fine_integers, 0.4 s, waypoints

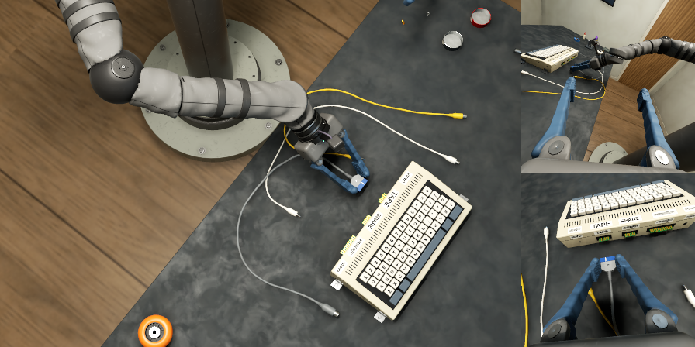R 696 89 32, 67 33 -67, 44 -90 0, 29. L 388 298 219, 50 -84 -20, -81 -54 26, 124. Camera 996 -244 1440, -28 11 -96, 45 89 -3
69582,8937,3154,-26400,-6051,-11828,2885,38787,29842,21895,18281,-7452,12831,12400

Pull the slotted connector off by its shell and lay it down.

69327,8337,2333,-26791,-6146,-11185,105,38787,29847,21894,18281,-7452,12831,12400
